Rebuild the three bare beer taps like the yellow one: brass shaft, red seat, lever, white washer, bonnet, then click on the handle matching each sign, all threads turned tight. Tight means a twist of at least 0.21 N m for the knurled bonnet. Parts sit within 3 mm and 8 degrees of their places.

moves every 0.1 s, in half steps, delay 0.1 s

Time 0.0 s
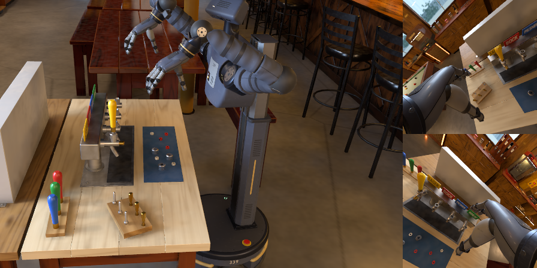C528 R450632679500600500403500478096t515488623i521606624m504606625r487607622l472604602e461597763 L482633582500600500597500523096t515512623i521394624m504394625r487393622l472396602e578620580

hold
R500494500 L500494500
R500482500e500482500 L500482500e500482500
R500466500e500464500 L500466500e500466500
R500454502e500454500 L502454502e500454500
R502446502e502454500 L502446502e500448502
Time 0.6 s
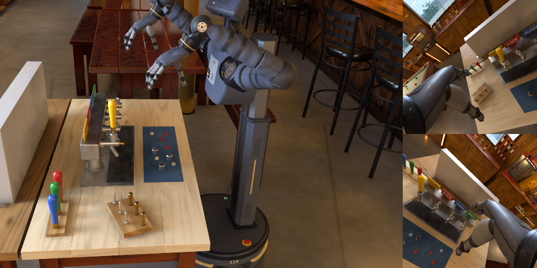C528 R450627679500600500403500478096t515488623i521606624m504606625r487607622l472604602e461593763 L482628582500600500597500523096t515512623i521394624m504394625r487393622l472396602e578616581

R502448502e502454500 L500446500e500450502
R500454500e500456500 L500454500e500456500
R498458500e500456500 L500458500e500458500
R500458500e500458500 L500460500e500458500
R500462500e498460500 L500462500e500462498
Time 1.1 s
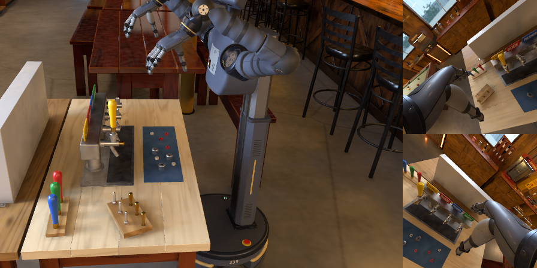C528 R450614679500600500403500478096t515488623i521606624m504606625r487607622l472604602e461581763 L482615582500600500597500523096t515512623i521394624m504394625r487393622l472396602e578603581

R500474500e496466502 L500474502e500472496
hold
hold
hold
hold
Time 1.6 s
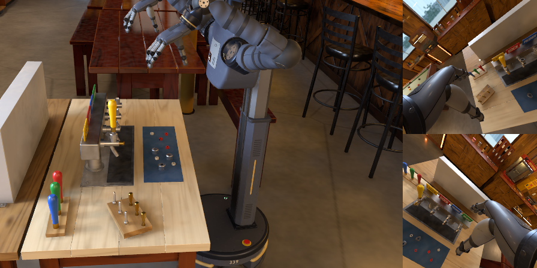C528 R450610679500600500403500478096t515488623i521606624m504606625r487607622l472604602e461575763 L482611582500600500597500523096t515512623i521394624m504394625r487393622l472396602e578597580

R502498502
B500500499
B500500496
B500500489
B500500481
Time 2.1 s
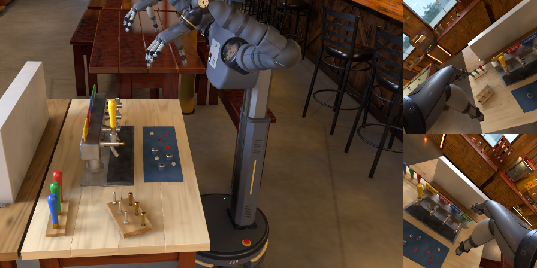C528 R450609679500600500402500478096t515488623i521606624m504606625r487607622l472604602e461575764 L481611583500600500598500522096t515512623i521394624m504394625r487393622l472396602e577597580

B500500473
L498498504 B500500467
B500500461
B500500455
R500500502 B500500449
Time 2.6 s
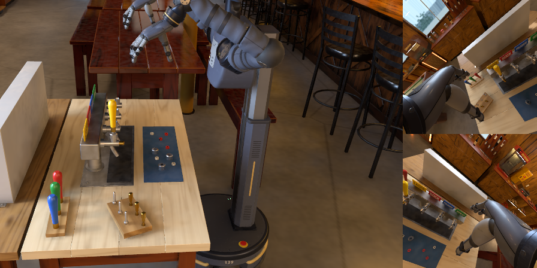C528 R447609692500600500401500490096t515488623i521606624m504606625r487607622l472604602e467575773 L467611592500600500599500510096t515512623i521394624m504394625r487393622l472396602e564597579

B500500443
L498500502 B500500437
R500500504 B500500433
B500500429
B500500425
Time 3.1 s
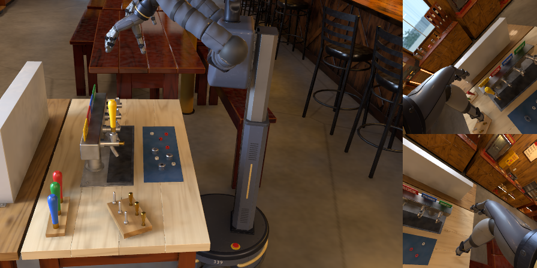C528 R445610717500600500401500512096t515488623i521606624m504606625r487607622l472604602e482575791 L442611615500600500599500488096t515512623i521394624m504394625r487393622l472396602e535597580

L502498502 B500500421
B500500419
B500500417
B500500415
B500500413
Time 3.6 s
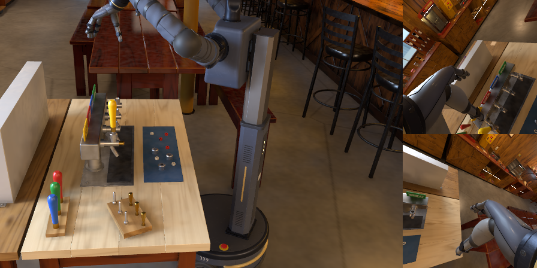C528 R451610749500600500409500541096t515488623i521606624m504606625r487607622l472604602e508575809 L418611653500600500591500459096t515512623i521394624m504394625r487393622l472396602e498597592

B500500413
B500500413
B500500414
R502498500 B500500416
B500500418
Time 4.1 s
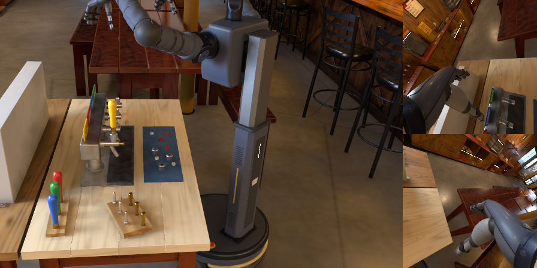C528 R468610780500600500426500568096t515488623i521606624m504606625r487607622l472604602e541575819 L407611699500600500574500433096t515512623i521394624m504394625r487393622l472396602e463597616

B500500420
B500500423
B500500427
B500500432
R500500498 B500500436
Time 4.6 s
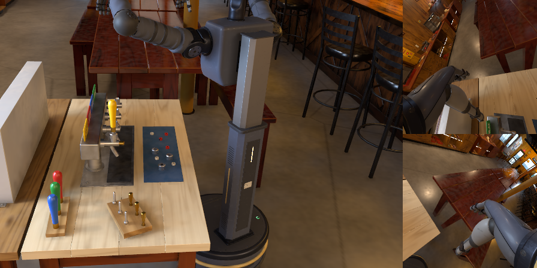C528 R491609802500600500448500586096t515488623i521606624m504606625r487607622l472604602e572575819 L409611742500600500552500414096t515512623i521394624m504394625r487393622l472396602e439597647

B500500441
B500500447
B500500453
B500500459
L498500498 B500500465
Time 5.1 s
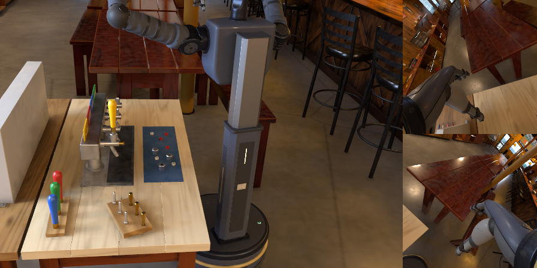C528 R511609813500600500467500594096t515488623i521606624m504606625r487607622l472604602e594575813 L418611770500600500534500406096t515512623i521394624m504394625r487393622l472396602e428597673

R498500500 B500500472
B500500479
R498500498 L500500498 B500500486
L498500496
B497500499
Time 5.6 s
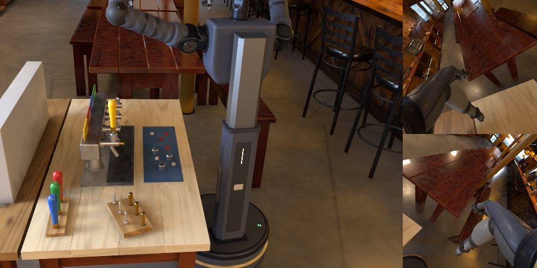C528 R519610816500600500475500597096t515488623i521606624m504606625r487607622l472604602e603575808 L423611781500600500526500403096t515512623i521394624m504394625r487393622l472396602e425597685

B491500500
B482500500
B472500500
B464500500
R503496490 B456500500
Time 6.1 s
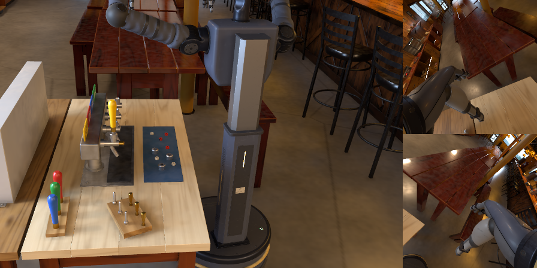C528 R521610808500600499475501597096t515488623i521606624m504606625r487607622l472604602e605575802 L425611773500600500526500403096t515512623i521394624m504394625r487393622l472396602e426597679

B450500500
B443500500
B438500500
B434500500
B432500500
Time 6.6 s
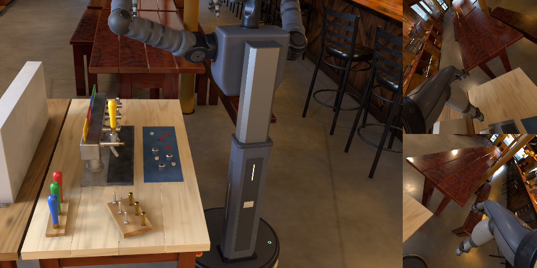C528 R528610780500600500475500597096t515488623i521606624m504606625r487607622l472604602e612575775 L433611745500600500526500403096t515512623i521394624m504394625r487393622l472396602e433597652

B429500500
B428500500
B428500499
B430500499
B433500500
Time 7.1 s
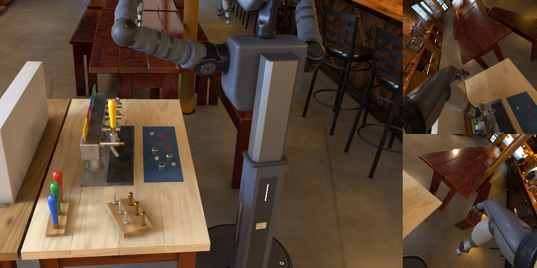C528 R538609743500600500475500597096t515488623i521606624m504606625r487607622l472604602e622575739 L443611708500600500526500403096t515512623i521394624m504394625r487393622l472396602e443597616

B437500500
B441500500
B447500500
B454500500
B461500500
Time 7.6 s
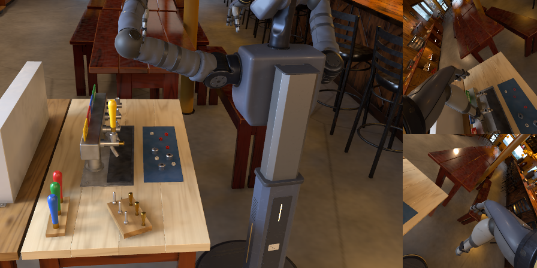C528 R546609712500600500475500597096t515488623i521606624m504606625r487607622l472604602e631575707 L451610677500600500526500403096t515512623i521394624m504394625r487393622l472396602e451597584

B468500500
B477500500
B486500500
hold
B500500504
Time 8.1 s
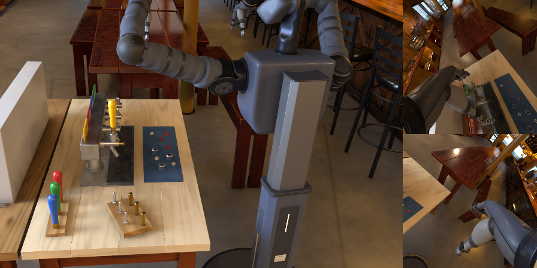C528 R550609699500600500475500597096t515488623i521606624m504606625r487607622l472604602e634575692 L454610664500600500525500403096t515512623i521394624m504394625r487393622l472396602e455597570

B501500510
B500500519
L500498496 B500500526
L501498492 B500500533
R498498496 B500500539
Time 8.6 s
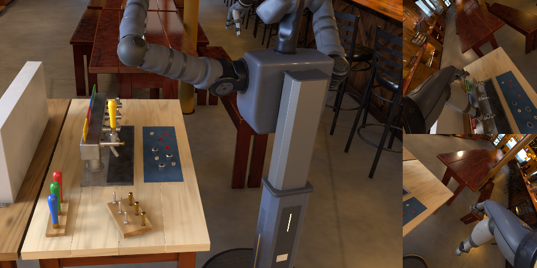C528 R544610698500600500469500595096t515488623i521606624m504606625r487607622l472604602e630575694 L450611657500600500531500405096t515512623i521394624m504394625r487393622l472396602e457597564

L498500500 B500500546
B500500551
B500500557
B500500562
B500500568
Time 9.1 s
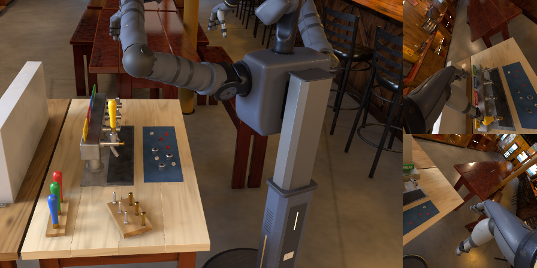C528 R525610688500600500452500588096t515488623i521606624m504606625r487607622l472604602e612575700 L441611631500600500548500412096t515512623i521394624m504394625r487393622l472396602e464598542

R498500498 L500500496 B500500572
B500500575
B500500578
B500500581
B500500584
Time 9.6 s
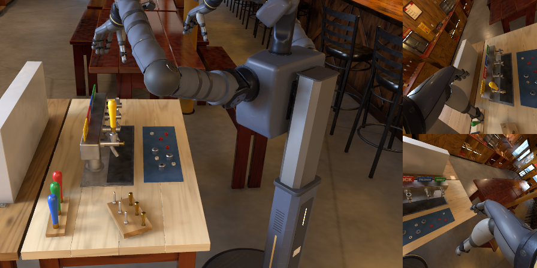C528 R502610668500600500430500571096t515488623i521606624m504606625r487607622l472604602e583575703 L437611590500600500570500429096t515512623i521394624m504394625r487393622l472396602e483598511

B500500586
B500500586
B500500586
B500500586
B500500586
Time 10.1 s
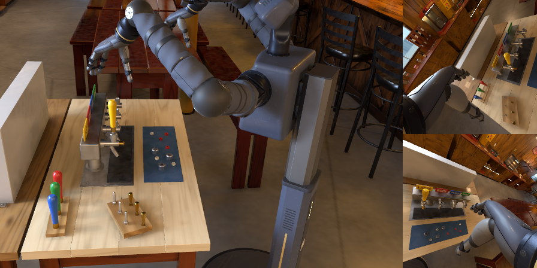C528 R484610638500600500411500546096t515488623i521606624m504606625r487607622l472604602e550575697 L446611543500600500589500454096t515512623i521394624m504394625r487393622l472396602e514598483

B500500584
B500500582
B500500579
B500500575
B500500571
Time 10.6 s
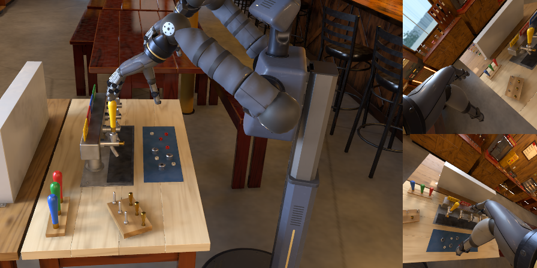C528 R476610605500600500402500517096t515488623i521606624m504606625r487607622l472604602e521575681 L469611504500600500599500483096t515512623i521394624m504394625r487393622l472396602e552598467

B500500567
B500500562
B500500557
B500500551
B500500545
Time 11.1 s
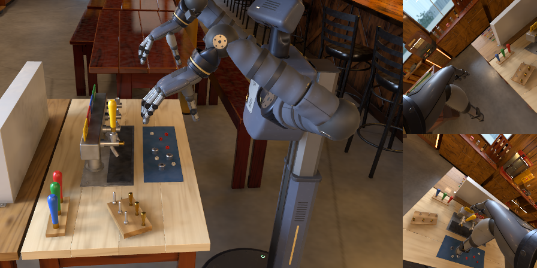C528 R477610580500600500400500494096t515488623i521606624m504606625r487607622l472604602e502575663 L493611479500600500600500506096t515512623i521394624m504394625r487393622l472396602e584598462

R500500504 L498498504 B500500538
B500500532
B500500525
L500500502 B500500518
R500500502 L498500502 B500500510
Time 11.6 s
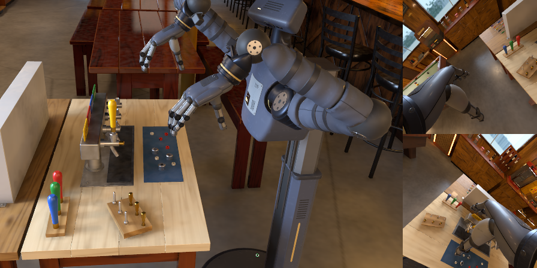C528 R480610567500600500402500482096t515488623i521606624m504606625r487607622l472604602e494575651 L508610469500600500598500519096t515512623i521394624m504394625r487393622l472396602e602597463

hold
hold
B500500500
hold
Ri501500500r500487501l500497502
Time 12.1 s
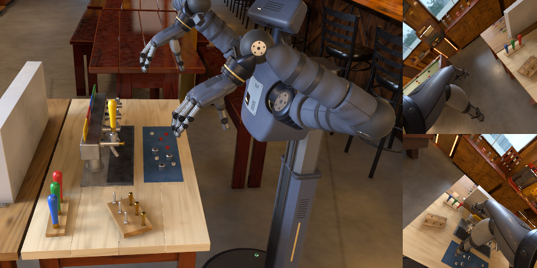C528 R480610566500600500402500481096t515488623i521606624m504606625r487607622l472604602e493575650 L509611468500600500598500520096t515512623i521394624m504394625r487393622l472396602e604597464

Ri502500500m501500500r500460494l502476507
Rm502500500r502439468l506444494
Ri502500500m502500500r503449451l507439465
Rr502475452l504461454
Rr501495473l502490464
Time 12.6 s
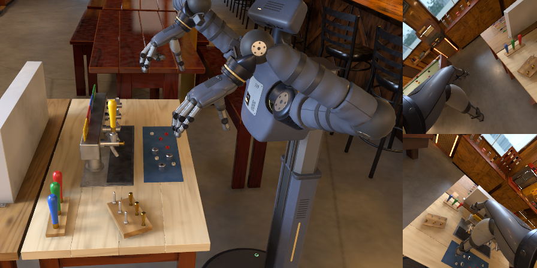C528 R480610565500600500402500481096t515488623i523605624m506606625r490541583l478541585e493575650 L509611468500600500598500520096t515512623i521394624m504394625r487393622l472396602e604597464

Rl500501488
Rl501500497
Rl501500498
R504502498496500496500
R509506493491500491500
R513512487485502487500e495506508
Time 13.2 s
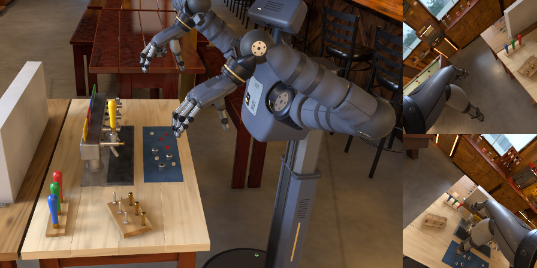C528 R480610565501600499402501481096t515488623i524605624m506606625r490540566l479538561e493575650 L509611468500600500598500520096t515512623i521394624m504394625r487393622l472396602e604597464

R520514482482502480500l500501499e497506510
R528514478476504474500e495508514
R534514475471506467500e490514517
R539510471467510461500e488518521
R545506470464512453500e488522521
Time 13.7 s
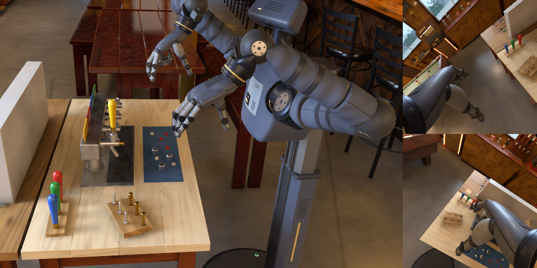C528 R487613559521596480403517482096t515488623i524605624m506606625r490540566l479539560e491577653 L509611468500600500598500520096t515512623i521394624m504394625r487393622l472396602e604597464

R551498469461516446500e487524527
R553488469458520438500e487526529
R555476469456524430500e485530531
R551462471457528420500e487532533
R542448476460532412500e487534535
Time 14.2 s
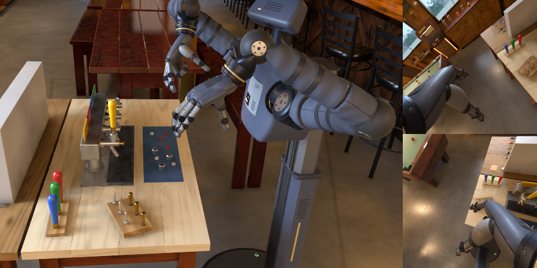C528 R502610549556561444420558483096t515488623i524605624m506606625r490540566l479539560e488584659 L509611468500600500598500520096t515512623i521394624m504394625r487393622l472396602e604597464

R530434483461534404500e489536537
R513424487463536396500e490538539
R492420495466538386500e490542539
R474416502469538381500e493542537
R455418506469536379500e493540531
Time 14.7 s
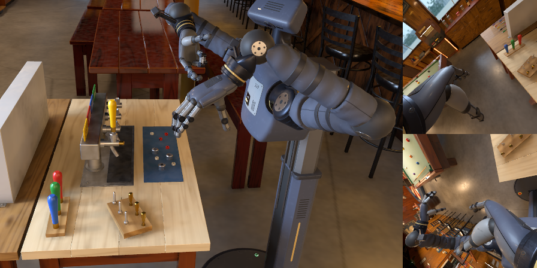C528 R508589543551481416487595471096t515488623i524605624m506606625r490540566l479539560e485593669 L509611468500600500598500520096t515512623i521394624m504394625r487393622l472396602e604597464

R442426503471532379500e492538519
R432436498473528381500
R431450490474524385500
R429464481476522387500
R430482475478522390500
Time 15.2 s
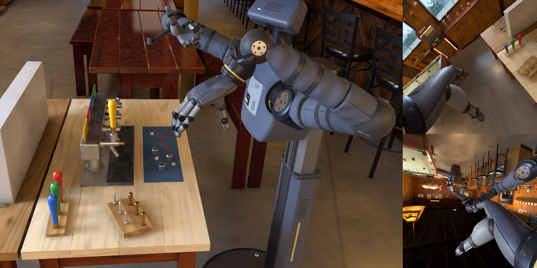C528 R490569543477442422564551443096t515488623i524605624m506606625r490540566l479539560e483601672 L509610468500600500598500520096t515512623i521394624m504394625r487393622l472396602e604597464

R430502475480522394500
R432524480483522396500
R435544484485524396500
R443562487489524399500
R455576490493526403500
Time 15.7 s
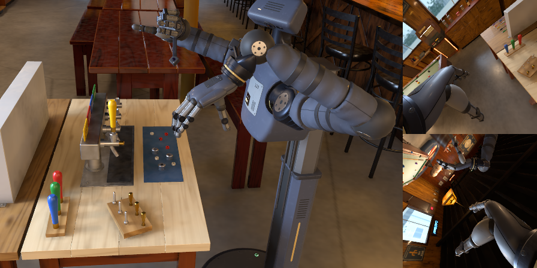C528 R469574538421485440561471427096t515488623i524605624m506606625r490540566l479539560e479606662 L509611468500600500598500520096t515512623i521394624m504394625r487393622l472396602e604597464

R468586495496528409500
R482592500500530414500
R493594505503530420500e495510465
R505594511505530426500
R515592515508530432500
